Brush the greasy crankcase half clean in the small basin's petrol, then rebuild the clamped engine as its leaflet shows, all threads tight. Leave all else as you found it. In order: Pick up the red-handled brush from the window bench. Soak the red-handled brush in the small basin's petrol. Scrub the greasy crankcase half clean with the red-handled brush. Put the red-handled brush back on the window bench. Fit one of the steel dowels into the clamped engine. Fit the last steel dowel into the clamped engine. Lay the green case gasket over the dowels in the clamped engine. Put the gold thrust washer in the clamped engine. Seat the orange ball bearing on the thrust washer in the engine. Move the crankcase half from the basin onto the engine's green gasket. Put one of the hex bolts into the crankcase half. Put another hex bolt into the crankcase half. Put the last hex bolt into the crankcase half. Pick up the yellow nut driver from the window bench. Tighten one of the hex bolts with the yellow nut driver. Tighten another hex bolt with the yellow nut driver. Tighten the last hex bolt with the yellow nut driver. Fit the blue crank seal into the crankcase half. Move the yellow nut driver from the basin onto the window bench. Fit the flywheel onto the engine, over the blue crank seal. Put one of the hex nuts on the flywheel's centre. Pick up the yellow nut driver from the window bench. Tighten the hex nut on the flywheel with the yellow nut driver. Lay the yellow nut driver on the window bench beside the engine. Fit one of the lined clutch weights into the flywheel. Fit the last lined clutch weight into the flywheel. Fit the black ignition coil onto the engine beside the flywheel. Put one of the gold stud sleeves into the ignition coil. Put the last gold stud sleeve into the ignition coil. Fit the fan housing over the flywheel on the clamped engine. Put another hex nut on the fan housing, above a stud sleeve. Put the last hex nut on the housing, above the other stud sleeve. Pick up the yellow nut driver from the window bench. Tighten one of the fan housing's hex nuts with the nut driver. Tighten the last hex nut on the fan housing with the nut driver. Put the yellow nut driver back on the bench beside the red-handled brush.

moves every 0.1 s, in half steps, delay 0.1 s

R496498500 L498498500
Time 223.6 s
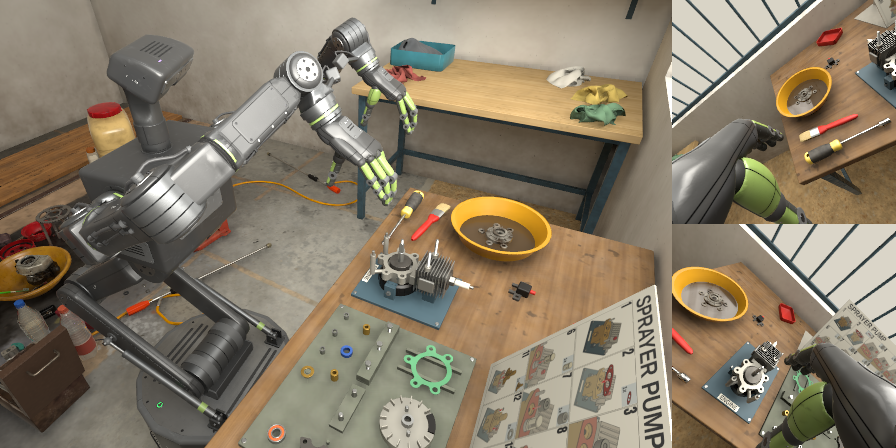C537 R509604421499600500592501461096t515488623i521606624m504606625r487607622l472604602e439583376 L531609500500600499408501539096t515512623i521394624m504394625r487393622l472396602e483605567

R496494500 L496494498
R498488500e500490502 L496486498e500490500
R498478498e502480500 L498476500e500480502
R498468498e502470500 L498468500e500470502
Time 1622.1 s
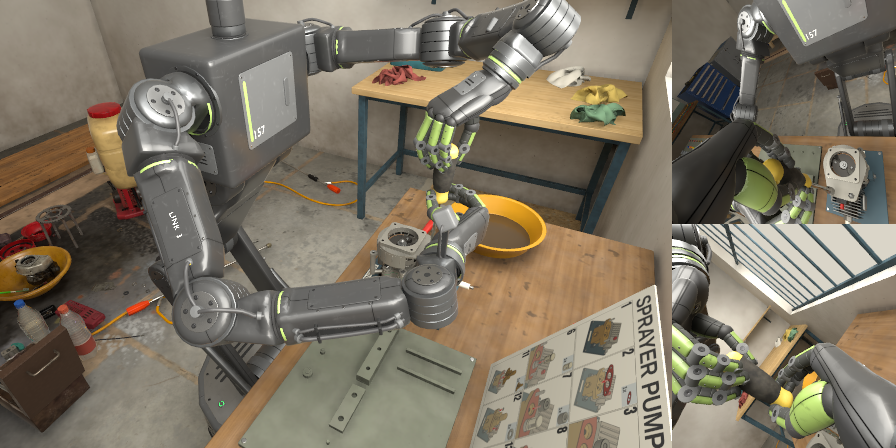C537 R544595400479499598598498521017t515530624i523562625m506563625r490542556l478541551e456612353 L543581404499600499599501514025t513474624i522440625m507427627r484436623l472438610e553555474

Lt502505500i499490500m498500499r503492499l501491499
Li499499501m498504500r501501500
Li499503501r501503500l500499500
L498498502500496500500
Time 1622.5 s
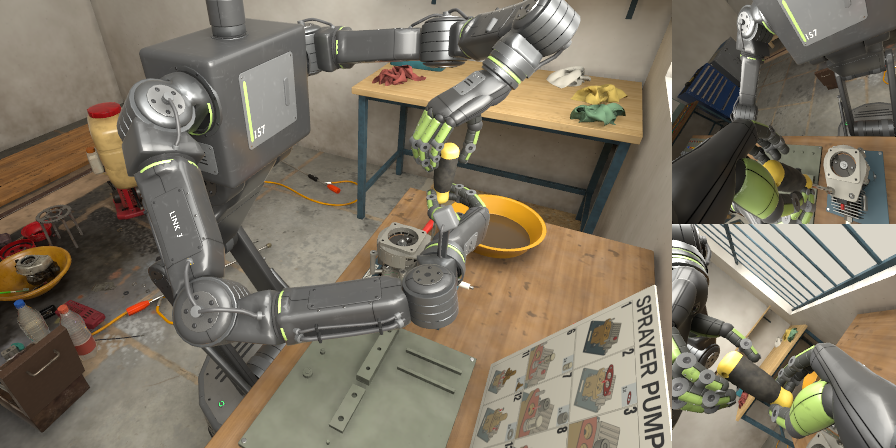C537 R545595400479499598598498521017t515530624i523562625m506563625r490543556l478542551e456612353 L543581404499600499599501514048t515484624i522420625m505421625r487420622l473420609e553555474

L498498502500492500500i500501500
Rt501527489 L500498504500472500500
L498498502500442498500e523498555
L498498502502418498500
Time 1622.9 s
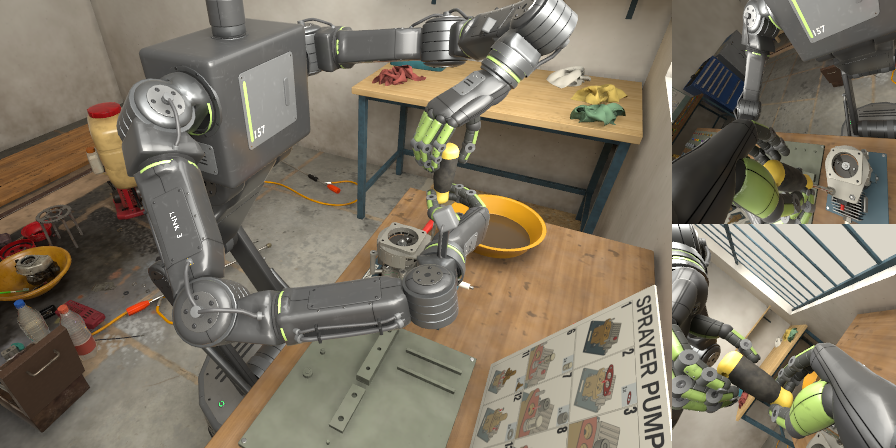C537 R545595400479499598598498521017t515530624i523562625m506563625r490543556l478542551e456612353 L543581404499600499597501524047t515484624i521422625m504422625r488422621l473420609e555556476

L498498502502406500500e522490583
L498498500500400500500
L496498498500400500500
L496498496500402500500e494442554
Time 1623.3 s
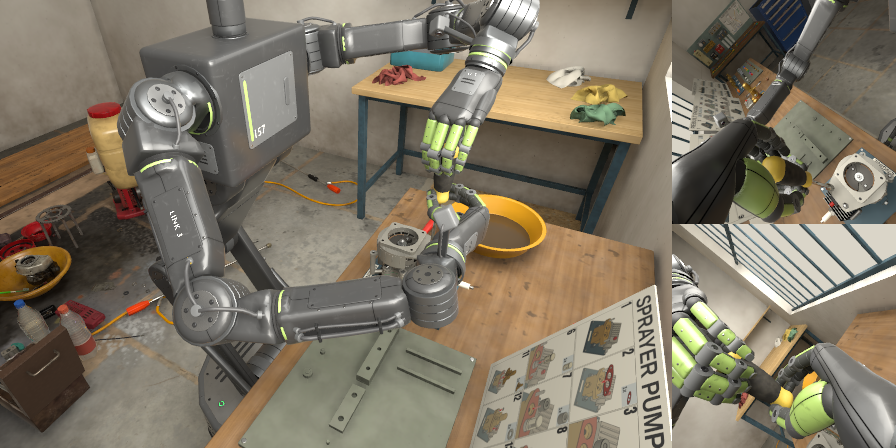C537 R545595400479499598598499521017t515530624i523562625m506563625r490543556l478542551e456612353 L543581403501600500560499580047t515484624i521422625m504422625r488422621l473420609e559553493

L496498496500406500500
L498498498500410500500e480432516
L498498500498412500500
L498496500498410500500
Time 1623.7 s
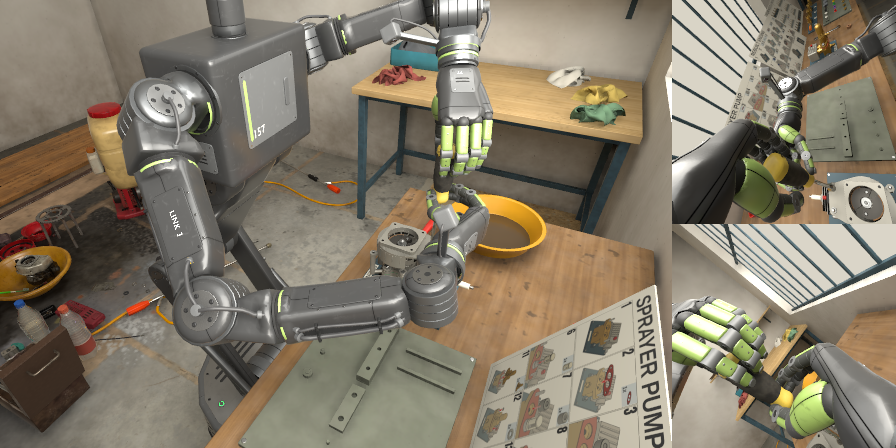C537 R545595400479499598598499521017t515530624i523562625m506563625r490543556l478542551e456612353 L543581402500600501492499600047t515484624i521422625m504422625r488422621l473420609e557539501

L498498500500404500500e464436458
L500498500502400500500
L500498500502398498500e451450425
L500498500500396498500
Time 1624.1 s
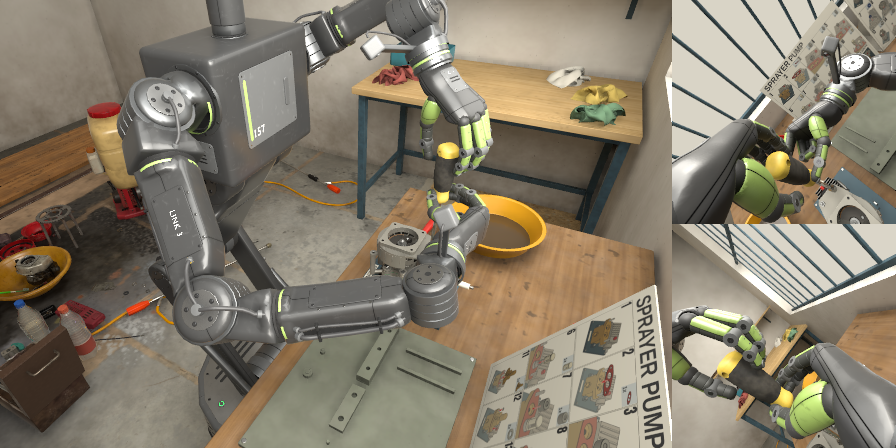C537 R545595400479499598598499521017t515530624i523562625m506563625r490543556l478542551e456611353 L543581402499600500428500570047t515484624i521422625m504422625r488422621l473420609e549525493

L500496502500410498500
L500496502502428500500e462486438
L498498504502456500500
hold
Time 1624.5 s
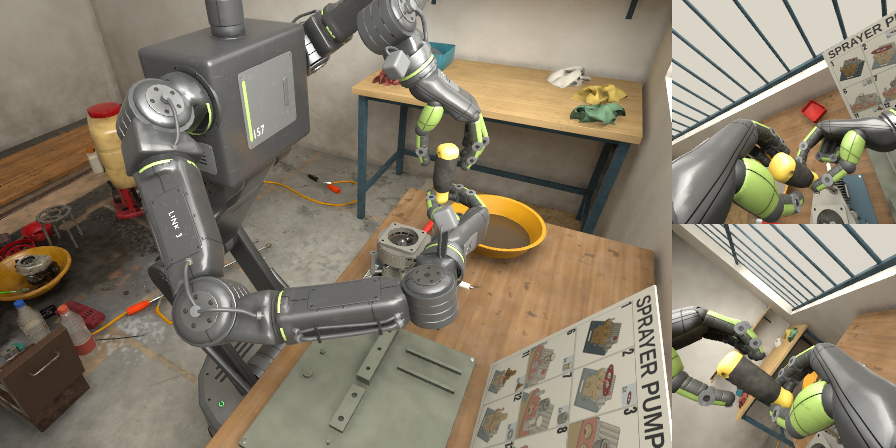C537 R545595400479499598598498521017t515530624i523562625m506563625r490543556l478542551e456612353 L543581402500600500400500510047t515484624i521422625m504422625r488422621l473420609e539519478

hold
Rt500527490 L500498504
hold
R498498504498508500500
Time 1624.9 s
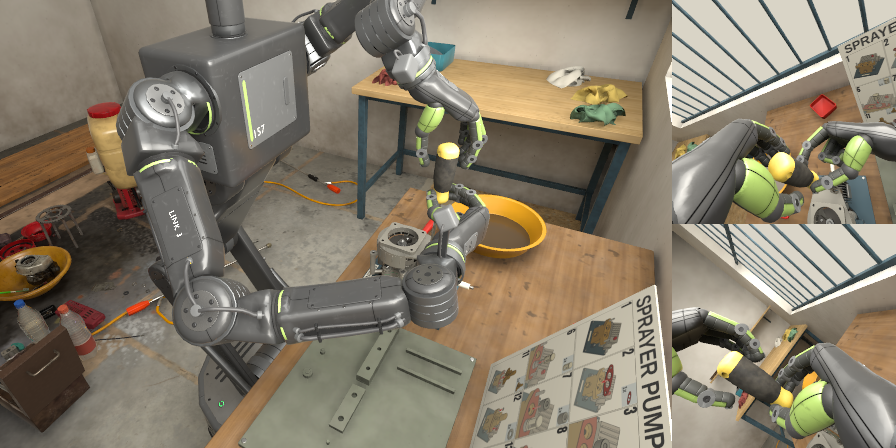C537 R545595400479499598598499521017t515530624i523562625m506563625r490543556l478542551e456612353 L543581402500600500400500503047t515484624i521422625m504422625r488422621l473420609e538519476

R495498506498518500500
R495498506496522500500 L496498502
R495498506496524500500 L496498502
R495498506498520500500
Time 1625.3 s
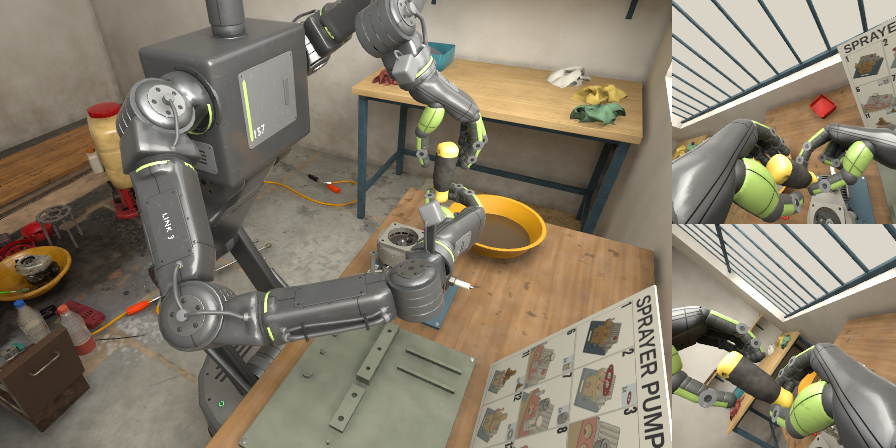C537 R544595400489501599599499511018t515530624i523562625m506563625r490543556l478542551e451613351 L543581402500600500400500503047t515484624i521422625m504422625r488422621l473420609e538519476

R497500506498514500500 L500498502
R499500506498508502500
hold
hold
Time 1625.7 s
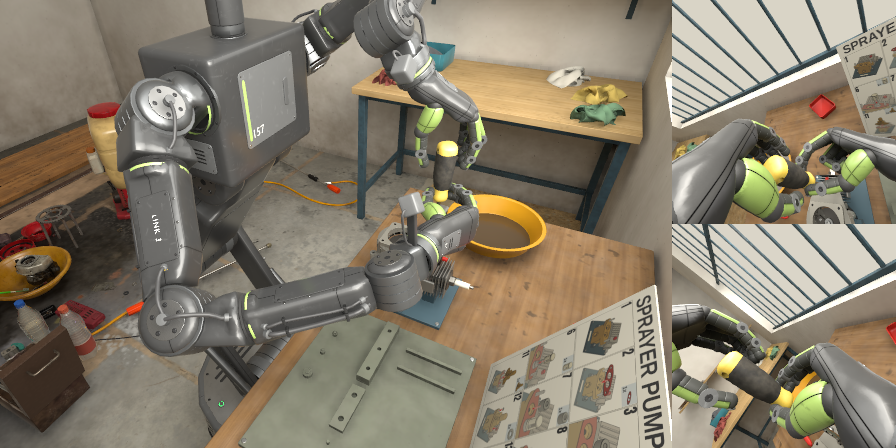C537 R544595401501502600600500500017t515530624i523562625m506563625r490543556l478542551e446613350 L542581401500600500400500503047t515484624i521422625m504422625r488422621l473420609e538519475

L500498504t500496500i500504500m500504500r500503500l500503500
L501498506t500495500i500505500m500505500r500505500l500504500
Lt500495500i500505500m500505500l500504500
Lt500496500i500505500m500505500r500505500l500504500
